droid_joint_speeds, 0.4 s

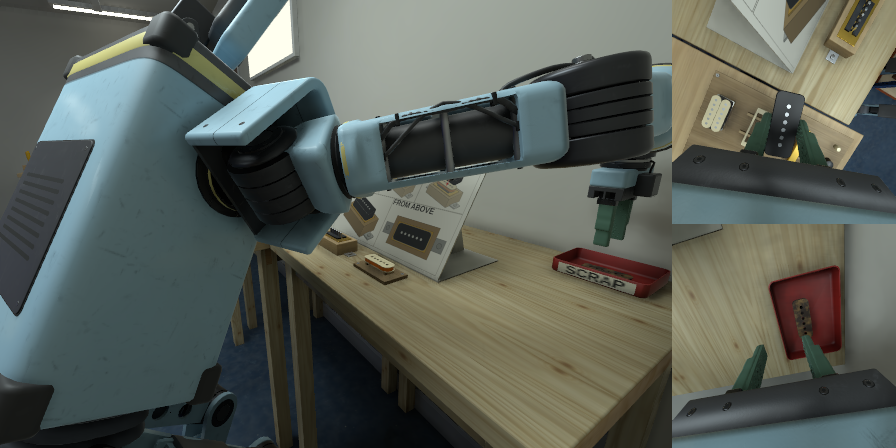R joints -29 112 58 64 101 -91 106, 510 -622 96, 0 -2 -100, 92 -40 1, 50. L joints 135 31 -96 91 -68 80 -40, 538 98 120, -4 -25 -97, -99 16 0, 35. Torso joints 354. Base. Camera -203 -547 285, 77 57 -28, 59 -81 -3

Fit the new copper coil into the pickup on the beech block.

[0.01, -0.01, 0.00, 0.02, -0.01, -0.01, 0.01, 0.55, 0.00, 0.01, 0.00, 0.01, 0.00, 0.00, 0.00, 1.00, 0.000, -0.011, 0.034, -0.049]
